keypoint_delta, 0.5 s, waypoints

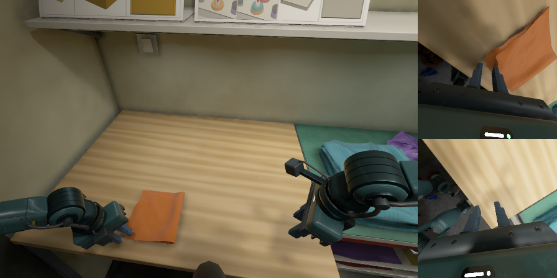R 191 423 220, -16 97 19, 50 -8 86, 32. L -238 567 262, 23 96 17, 82 -29 49, 22. Base. Head 0 40. Camera 1393, 0 64 77, 100 0 0

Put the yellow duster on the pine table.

R500500500 L488450510503506472485503489 B500500500 E500500
